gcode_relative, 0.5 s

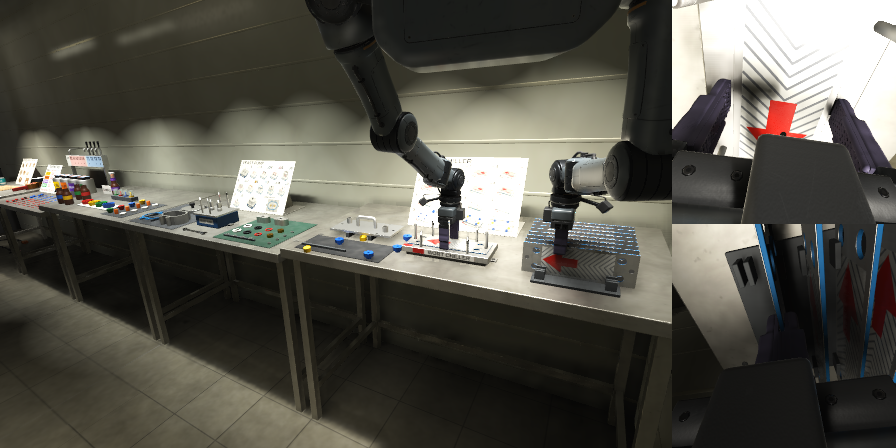R 373 -235 88, 0 -1 -100, 96 -29 0, 3. L 517 56 48, -1 1 -100, -96 29 1, 94. Base. Camera -701 33 505, 90 31 -30, 30 -95 -8

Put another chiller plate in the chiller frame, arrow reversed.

T1 G91 G1 X0.0 Y-0.6 Z45.3 A0.0 B0.0 C0.0 S0.3
T2 G91 G1 X0.9 Y0.1 Z44.2
